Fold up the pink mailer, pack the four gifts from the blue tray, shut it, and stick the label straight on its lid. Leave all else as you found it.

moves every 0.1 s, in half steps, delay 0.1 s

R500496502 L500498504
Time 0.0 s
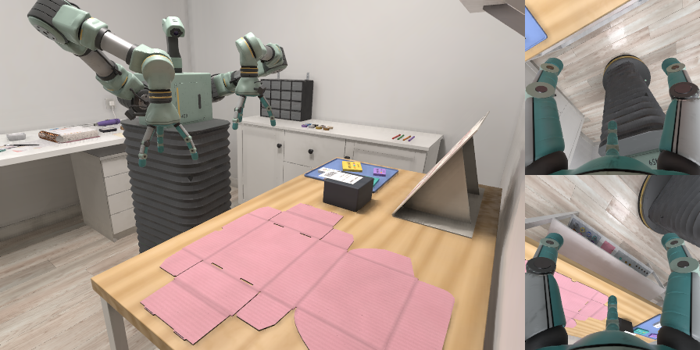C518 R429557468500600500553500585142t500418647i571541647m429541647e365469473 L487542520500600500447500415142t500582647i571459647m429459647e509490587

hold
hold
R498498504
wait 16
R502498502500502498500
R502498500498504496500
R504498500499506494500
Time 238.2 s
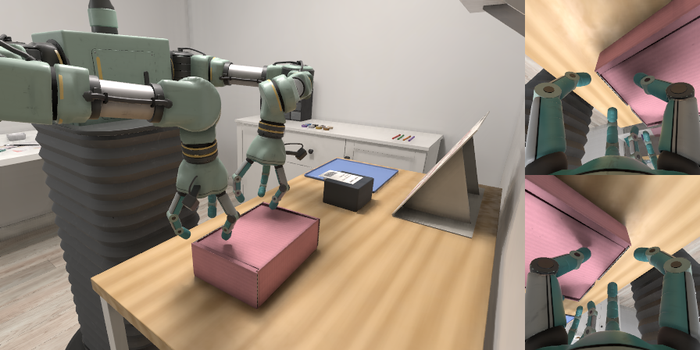C518 R471569387501598517415491552067t500458644i536521644m464521644e411501343 L496569423484599494577508436066t500541645i535479644m465479644e522506494

R495476451493494491500t500505494i497498494m503498494 L538472602476502477500t500490490i491505491m509505491
R495480447491494489500t500505494i496498494m504498494 L541478611472504475500t500493494i491505497m509505497
R496482445491494489500t500503496i496498494m504498494 L541478611472502475500t500496498i491505499m509505499
R496482443491494489500i496498495m504498495 L541480609472504475500t500497499i495503499m505503499
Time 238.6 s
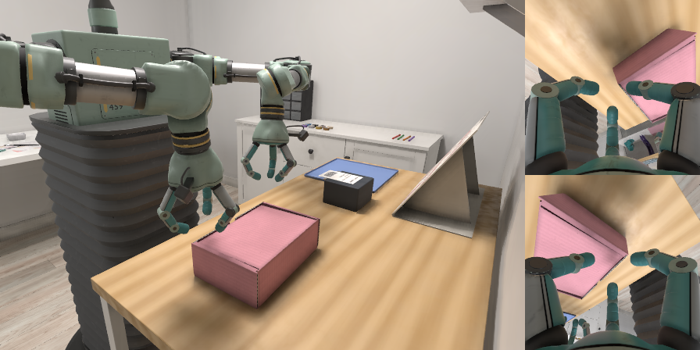C518 R471564377506599513413499549053t500465636i530517636m470517636e404496339 L504563442499597477575486436036t500528633i521487633m478487633e523502523

R496482443493492489500t500501499i496497497m504498497 L539480609474502475500t500495500i496503500m504503500
R494482443493492489500t500502498i496497498m504497498 L539480609474504475500t500494500
R494484443491494489500t500503497i496498499m504498499 L539478609474502475500t500497499i498501499m502501499
R493484447491494491500t500503498i495498500m505497500 L538480602474504477500t500492495i490506493m510506493
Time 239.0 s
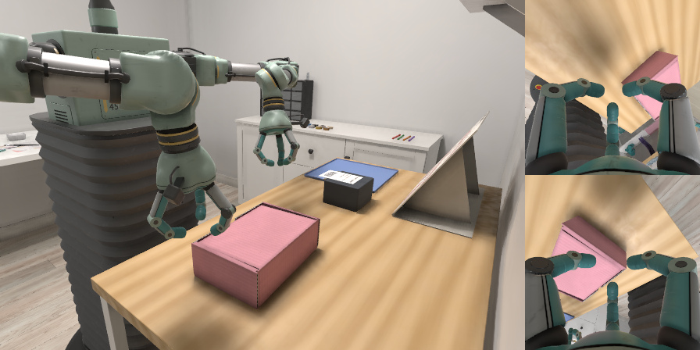C518 R471561367513599509411507545045t500467634i525514632m475515633e398494337 L512560461513591462570464439027t500523633i518490633m482490633e513503553

R496488463495496493500t500504499i496498500 L525486571482502484500t500499499i497502498m503501498
Ri496497500m504497500 Lt500494497i492505495m508505495
Rt500503500i496497500m504497500 L501496506t500501503i505497504m496497504
Rt500505500i496497500m504497500
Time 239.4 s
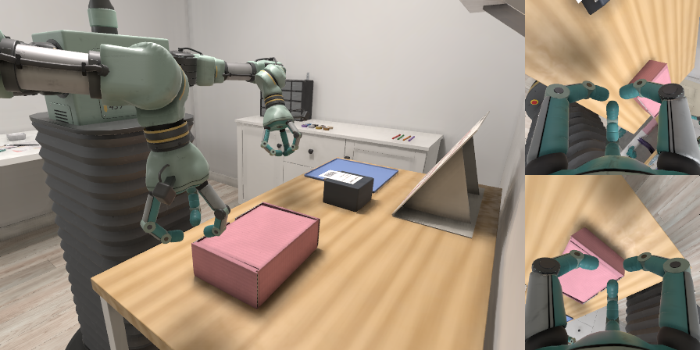C518 R471560362515599507410511543035t500471633i520512632m480512633e395493336 L515558470519587454567454441014t500518630i511494629m488493629e504502567

Rt500506500i496498500m504498500
Rt500505500i496498500m505498500
Rt500504500i496498500m505498500
R496496502t500504500i496498500m505497500 L496496502m499500500
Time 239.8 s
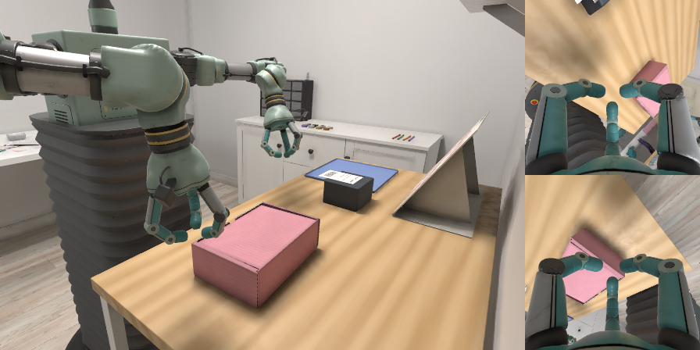C518 R471560362515599507410511543025t500477633i517509633m484509633e395493336 L515558470519587454567454441024t500520633i517490633m484490633e504502567

R496496502t500505500i496498500m504497500
Rt500505500i496498500m504497500 L496496500
Rt500505500i496497500m505497500
Rt500505500i496497500m505497500
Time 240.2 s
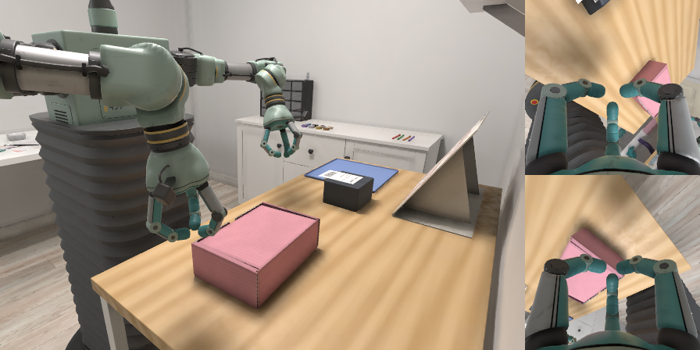C518 R471560362515599507410511543012t500483633i511507633m490506633e395493336 L515558470519587455567454441024t500520633i517490633m483490633e504502567

Rt500505500i496497500m505497500
Rt500505500i495498500m505497500
Rt500505500i495498500
Rt500505499i495498499m503499499
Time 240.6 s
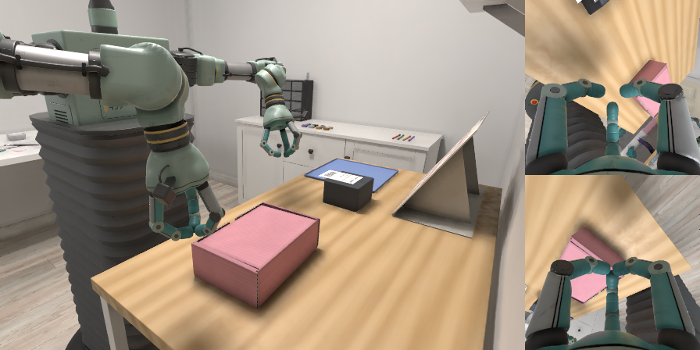C518 R471560362515599507410511543001t500489633i507504633m494503634e395493336 L515558470519587454567454441024t500520633i517490633m483490633e504502567

Rt500506499i496498499 L498498500
Rt500502499i498499498 L500500500
Rt500503498i495497496m506497496 L504502498496502500500
L508504497494504499500
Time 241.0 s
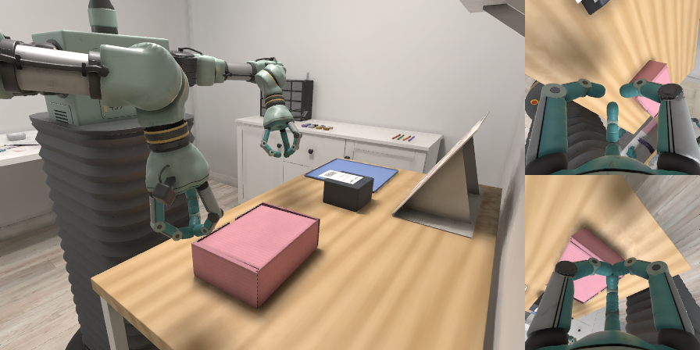C518 R471560362515599507410511543000t500492633i507504634m494503634e395493336 L515558470519587454567454441024t500520633i517490633m483490633e504502567

L514508497490504499500
L518510498488504497500e493496513
L522514500484506496500e486496517
L528514501481506494500e484496520
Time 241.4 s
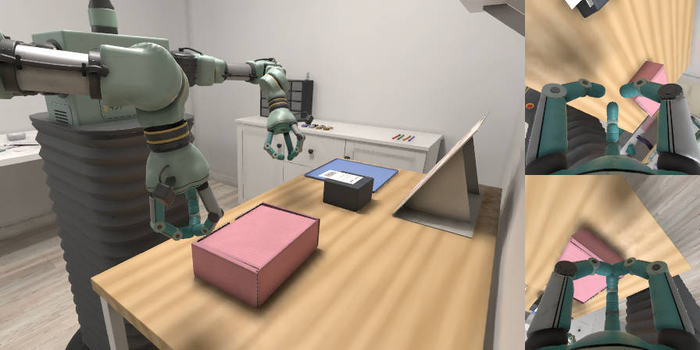C518 R471560362515599507410511543000t500492633i507503633m494503634e395493336 L519560469519583448564449443024t500520633i517490633m483490633e502502569

L532516505479506494500e481500524
L537516510477504492500
Rm505497496 L541516514475504489500
L544518523473502487500
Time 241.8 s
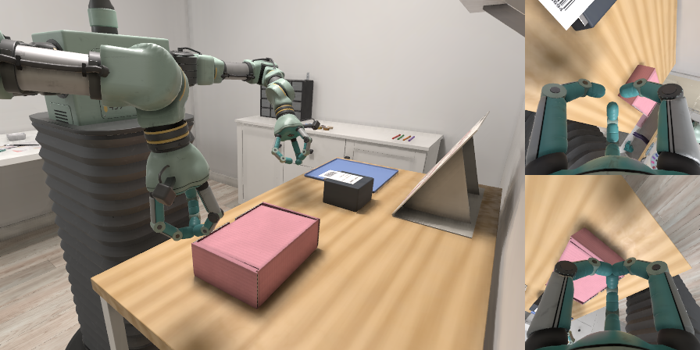C518 R471560362515599507410511543000t500492633i507503633m494503634e395493336 L526564470521574436560439448024t500520633i517490633m483490633e498502574

Rt500502498m504497496 L545516531474502483500
Ri496498497 L544514539474500481500
L543512547474500479500
Ri496498497m504498497 L541510553474498477500
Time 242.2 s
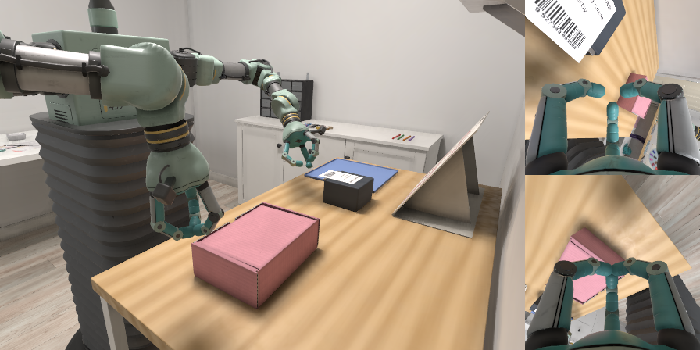C518 R471560363515599507410511543000t500491633i506503633m494502633e395493336 L534566476527561425552425459024t500520633i517490633m483490633e492502580

L538508558476496475500
Re504502498 L532506562479496474500e469506525
Ri497498497 L525504565481496474500e470506521
L521500565483494474500e468510521
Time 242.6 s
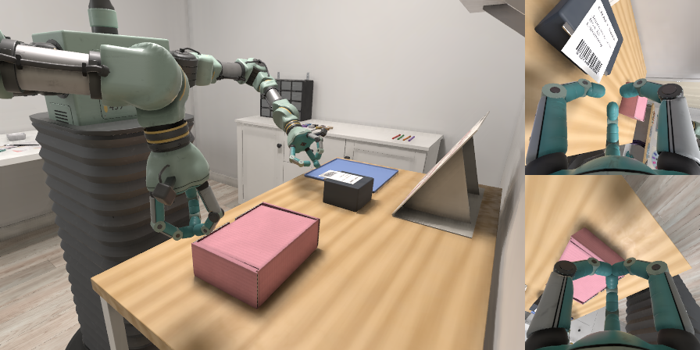C518 R471560363515599507410511543000t500491633i507503633m494503633e395493336 L541568487537545419541413470024t500520633i517490633m483490633e486503584

L516498562486494476500
L510498555488494479500
Rm503498497 L507498549492496481500
L502498538494498485500
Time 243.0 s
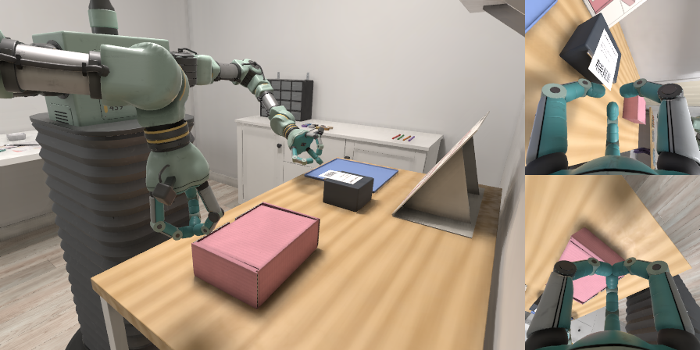C518 R471560363515599507410511543000t500491633i507503633m494503633e395493336 L543568496544534417530407478024t500520633i517490633m483490633e482503587

L501498528495498489500
L498498518497498494500
hold
L498496504500500498500
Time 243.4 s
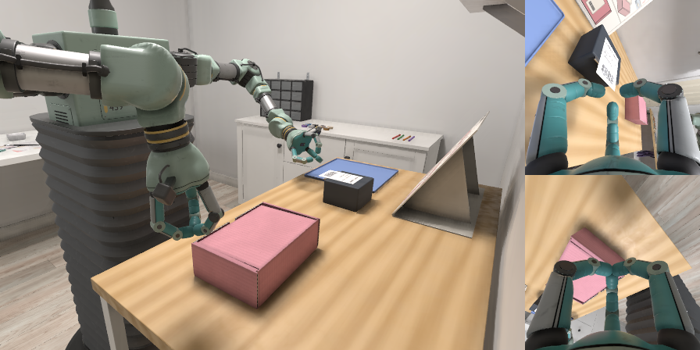C518 R471560363515599507410511543000t500491633i507503633m494503633e395493336 L544568501548529417525405481024t500520633i517490633m483490633e480503588

hold
hold
Ri497498498
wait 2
L498496498
Rt500502499
hold
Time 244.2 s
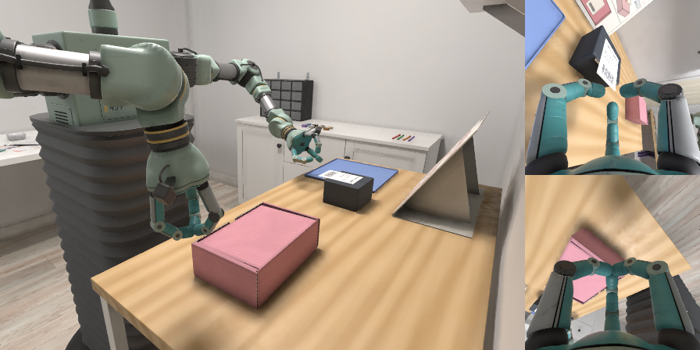C518 R471560363515599507410511543000t500491633i507503633m494503633e395493336 L544568501547529417524405480024t500520633i517490633m483490633e480503588

hold
Ri498498498 L506514483
L515532467500500498500
L523546456
L525546456
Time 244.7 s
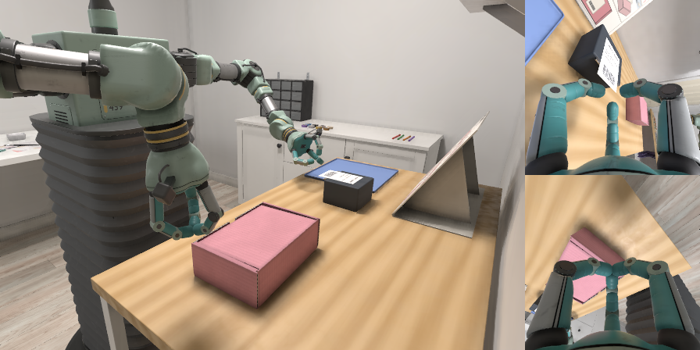C518 R471560363515599507410511543000t500491633i507503633m494503633e395493336 L545570498547529417524405481024t500520633i517490633m483490633e484504586

L521534456
L519518458e541514458
L516504463e527512471
L513498469e520510478
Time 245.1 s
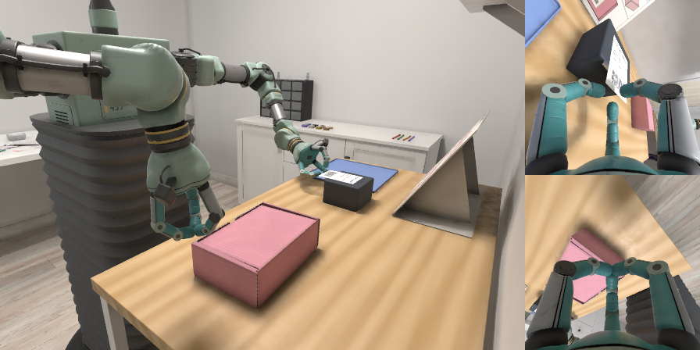C518 R471560362515599507410511543000t500491633i507503633m494503633e395493336 L550578490547529417523405480024t500520633i517490633m483490633e496507576

R496496500 L508496481e514504485
hold
hold
L498496500t500495500i496502500m504502500
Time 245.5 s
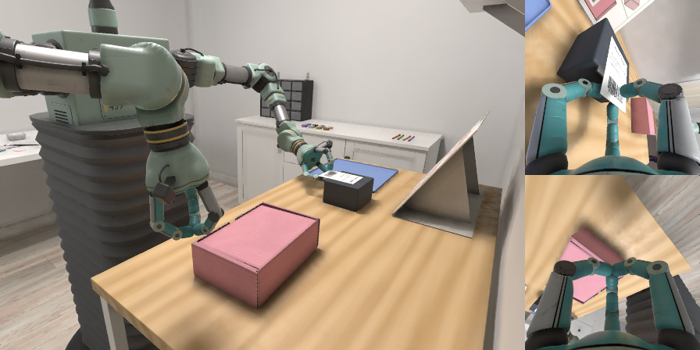C518 R471560362515599507410511543000t500491633i507503633m494503633e395493336 L552578487548529417524405480024t500520633i517490633m483490633e497508574

hold
Lt500495500i495503500m504502500
Lt500496500i495503500m504503500
Lt500496500i495503500m504503500
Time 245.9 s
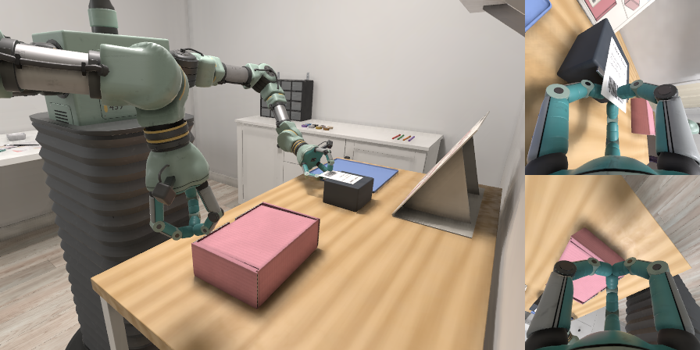C518 R471560362515599507410511543000t500491633i507503633m494503633e395493336 L552578487548529417524405480015t500515633i513492633m486492633e497508574

Lt500496500i495503500m504503500
Lt500495500i495503500m505502500
Lt500495500i495503500m505502500
Lt500500499i495503499m505503499
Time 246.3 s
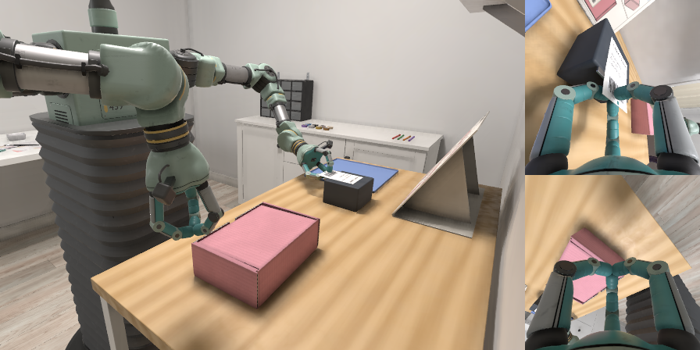C518 R471560362515599507410511543000t500491633i507503633m494503633e395493336 L552578487548529417524405480005t500510633i508496633m490494634e497508574

Lt500501499i499501499m506504499
Lt500494496i494504495m505504495
Rt500501499 Lt500485490i484508485m515509485
Lt500479483i476513474m523513474
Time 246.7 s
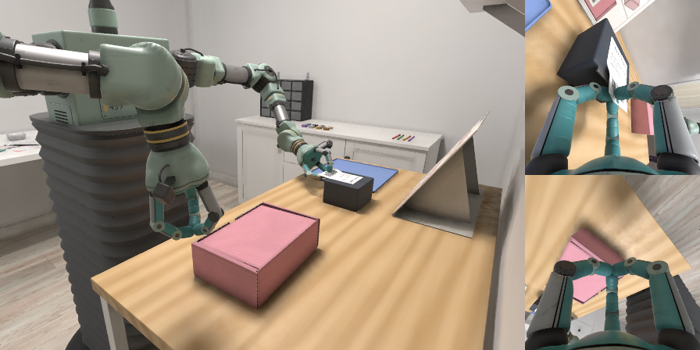C518 R471560362515599507410511543000t500491633i507503633m494503633e395493336 L552578487548529417523405480002t500511633i506497633m493496634e497508574

Lt500478482i475514472m524514472
Rt500502499
hold
L496500502
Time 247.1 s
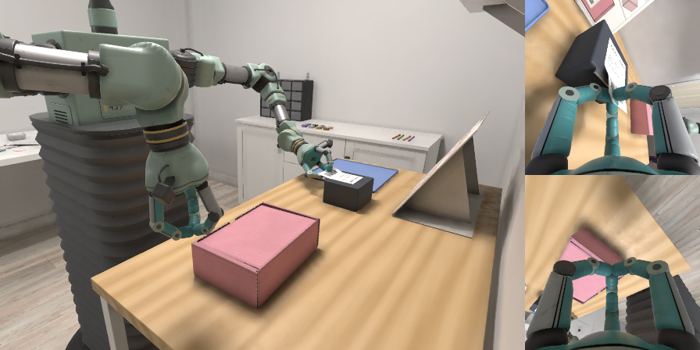C518 R471560362515599507410511543000t500491632i507503633m494503633e395493336 L552577486548528417523405481000t500509633i505497632m495496632e497508574

L496492502
L496478502
L496460502
L496444502
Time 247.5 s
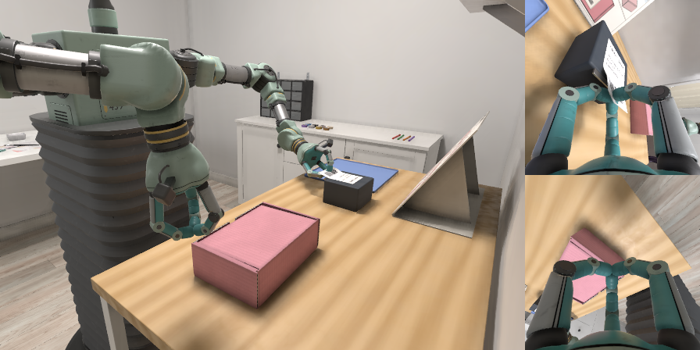C518 R471560362515599507410511543000t500491632i507503633m494503633e395493336 L552575486548529417523405480000t500508633i505496632m495496632e496506576

L496436502
L494432497
L488430485
L479430474
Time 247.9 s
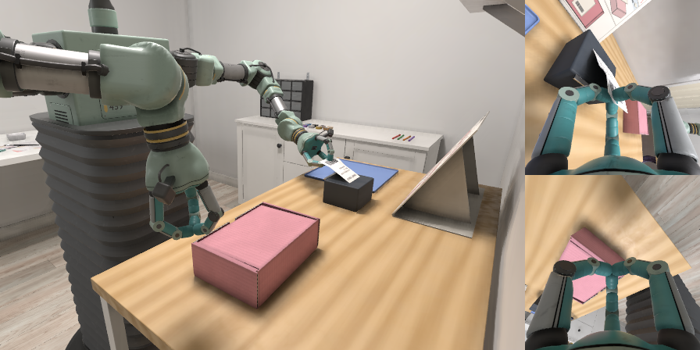C518 R471560362515599507410511543000t500491632i507503633m494503633e395493336 L552565487548529417524405480000t500508633i505496632m495496632e490504581

L479448474
hold
Lt500480483i476516471
L498496500
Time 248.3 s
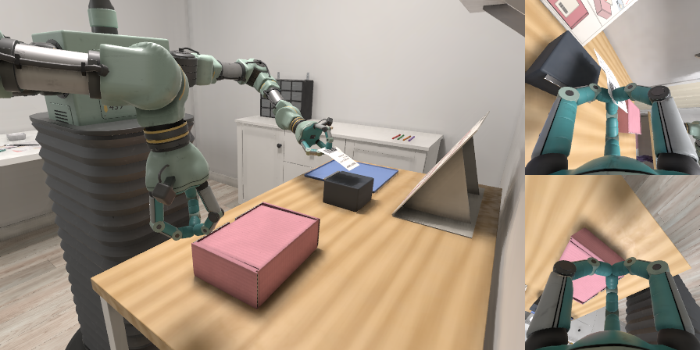C518 R471560362515599507410511543000t500491632i507503633m494503633e395493336 L549557483548529417524405480000t500508633i505496632m495496632e489503582

hold
hold
hold
R496498498
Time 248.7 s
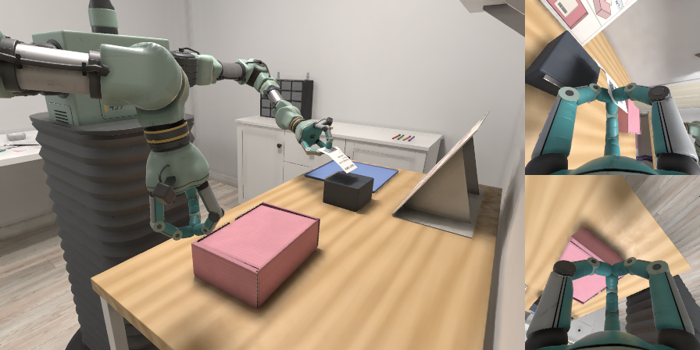C518 R471560362515599507410511543000t500491632i507503633m494503633e395493336 L550557483548529417524405480000t500508633i505496632m495496632e489503582

R496500498
R498500498
hold
hold
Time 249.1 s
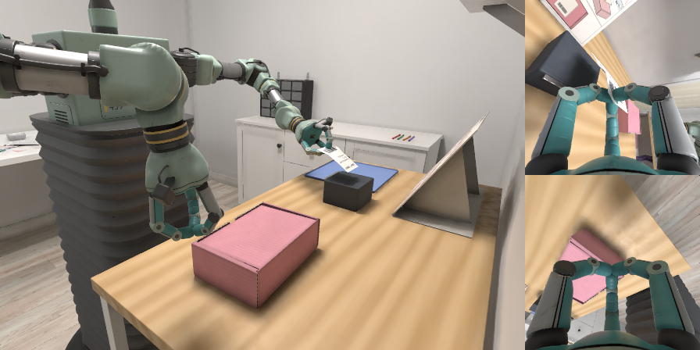C518 R471560362515599507410511543000t500491632i507503633m494503633e395493336 L549557483548529417524405480000t500508633i505496632m495496632e489503582

hold
R502498502500498500500 L482496478
R506500505 L468496458
R510502505500496500500 L456496439t500481484i476516470
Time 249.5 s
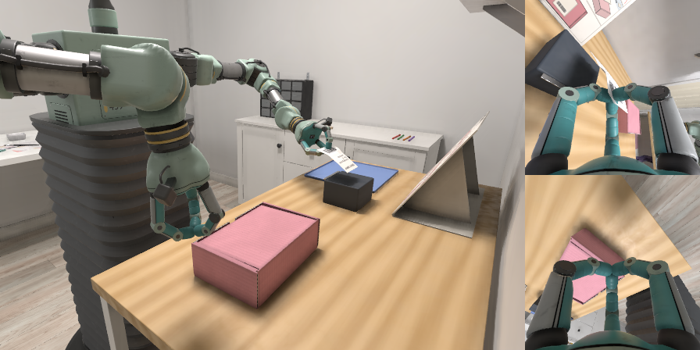C518 R471560363515599507410511542000t500491632i507503633m494503633e396493336 L547557480548529417524405481000t500508633i505496632m495496632e490503581

R514504505500496502500 L449498428500498500500
R515504508500494502500 L440498419
R517504510500494502500 L435500413500496500500
R517504510502494500500 L433500411
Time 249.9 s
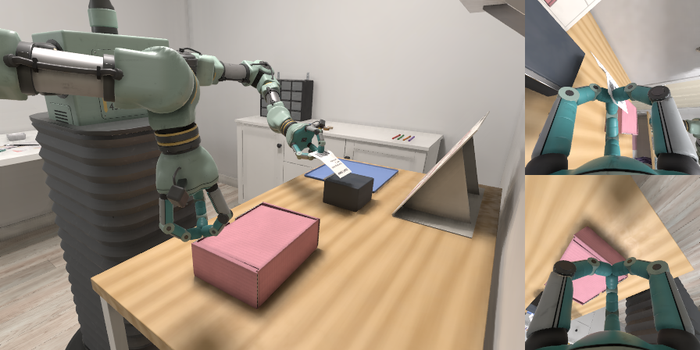C518 R474561364514599507409510540000t500491632i507503633m494503633e400494338 L538557466549528417524405481000t500508633i505496632m495496632e497505575

R519504510502494500500 L431500408e569516417
R519504510502494500500i497498498 L431498406500498500500e570520407
R519504510500494502500 L433496407e568526392
R517504510500494502500 L433498409500496500500e563534382
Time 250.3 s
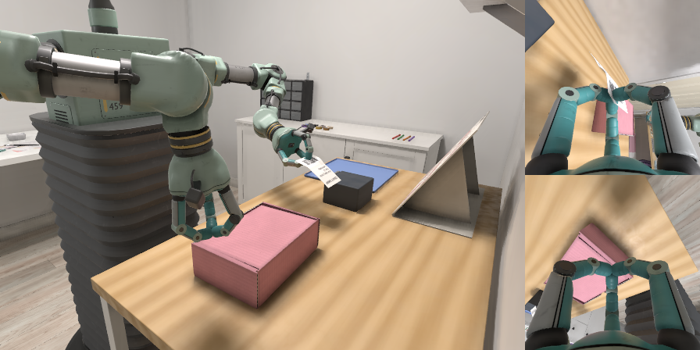C518 R478563366512599509407508536000t500491632i507503633m494503633e404494339 L527557449550529418524405481000t500508633i505496632m495496632e509509560

R517504508500494502500 L433498409
R517504510 L431496408
R517506510502494500500 L433498409500498500500
R519506510502494500500 L431498406i476516469
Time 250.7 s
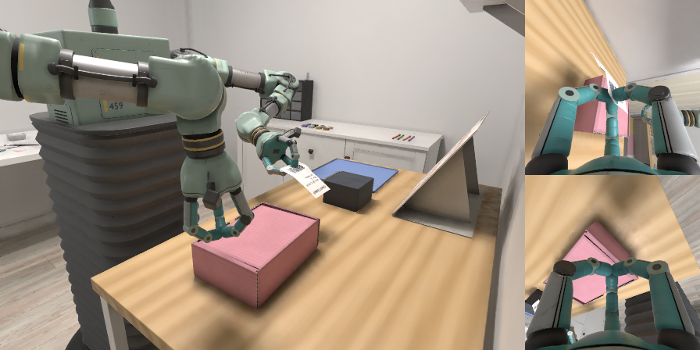C518 R482564367511599509406507533000t500491632i507503633m494503633e408495341 L516557433551529419525405482000t500508633i505496632m495496632e518516538

R519504510502494502500 L433498407500496500500e519552359
R519504510500494502500 L433498409e505552358
R517504510500494502500 L433498409500496498500e495552359
R517504510500494500500 L433496409
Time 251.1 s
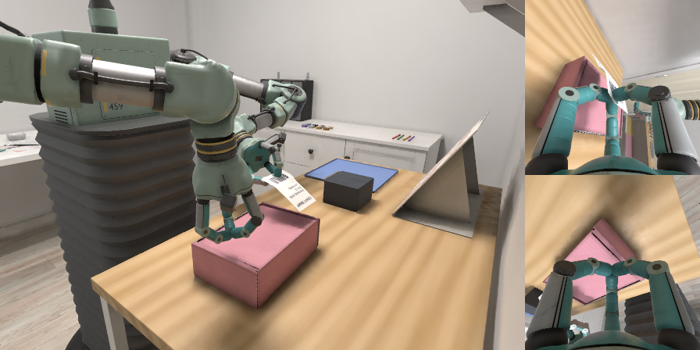C518 R486565369509599510405506530000t500491632i507503633m494503633e413496344 L504557416552529420525405482000t500508633i505496632m495496632e520526514

R517504512502494500500 L433498409500498500500
R517504510500494502500 L437496413500498500500
R513500507 L452498439500498500500
R506498505500498500500
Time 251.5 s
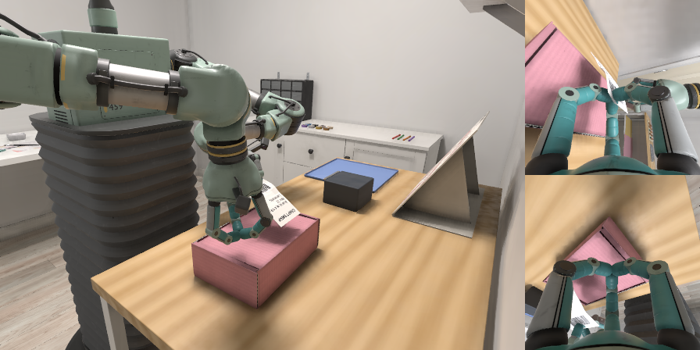C518 R489566370508599511404505526000t500491632i507503633m494503633e417496346 L494558400553529421525405482000t500508633i505496632m495496632e515535493

hold
hold
hold
R500498502
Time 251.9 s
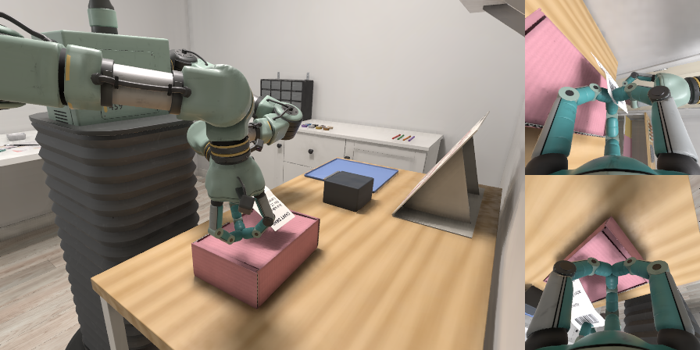C518 R489566371508599511404505526000t500491632i507503633m494503633e416496346 L493558400554529421525405482000t500508633i505496632m495496632e514536492

Lt500481485i475516468
L500498502
hold
hold
hold
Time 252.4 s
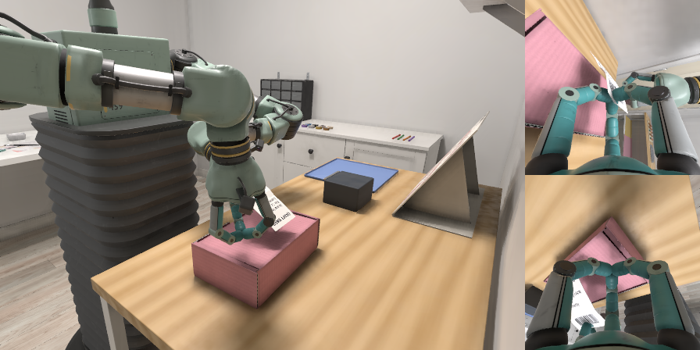C518 R489566371508599511404505526000t500491632i507503633m494503633e417496346 L493558400554529421525405482000t500508633i505496632m495496632e514536492

R510498515498500502500 L498506502
R525500529 L498516502
R536502542496500504500 L498524502
R540502542 L500524502
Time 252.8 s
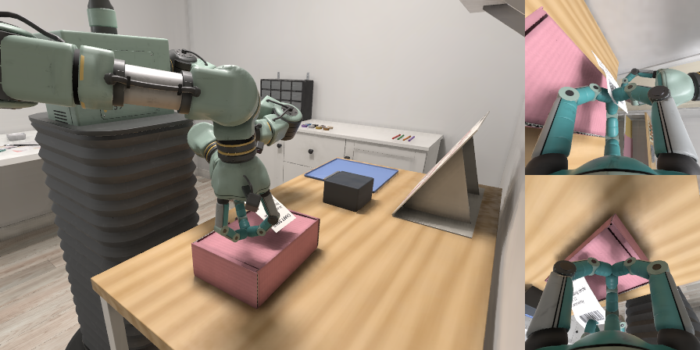C518 R493567374507599510404504526000t500491632i507503633m494503633e421496349 L493560400554529421525405482000t500508633i505496632m495496632e514537492

R540502544496502502500 L498522502e498500498
R536502540498502502500 L498522502
R523502529 L496522500
R510500515 L496522502
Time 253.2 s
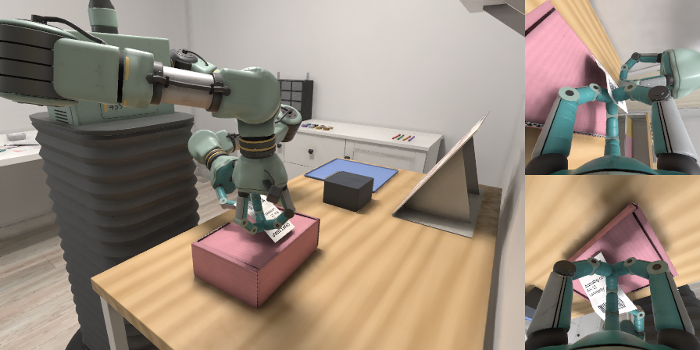C518 R499567381506599509404503527000t500491632i507503633m494503633e428496354 L493564400554529421525405482000t500508633i505496632m495496632e514538492

R509502513 L494516501502500502500
R512506519 L494510503504500504500t500482486i475516467
R517510528 L494506503505500507500
R519512532 L493506505505500509500
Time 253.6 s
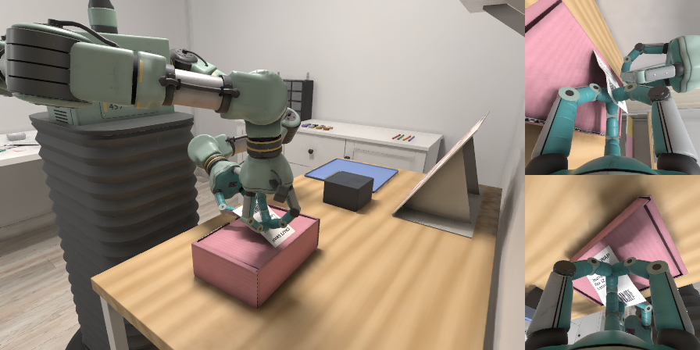C518 R501569384506599509404503527000t500491632i507503633m494503633e431497357 L493567400553531421526405481000t500508633i505496632m495496632e513539492

R521512532 L495506506505500509500
R519514530 L495506506505500509500
R512522521
R503532510 L496500502
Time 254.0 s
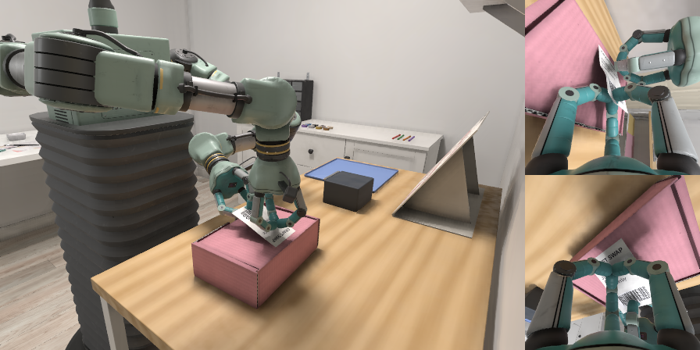C518 R505571389506599509404503527000t500491632i507503633m494503633e435499361 L492569401551536422531408478000t500508633i505496632m495496632e513539493

R498536502
R496530500
R498518500
Lt500486490i480514476m519511481
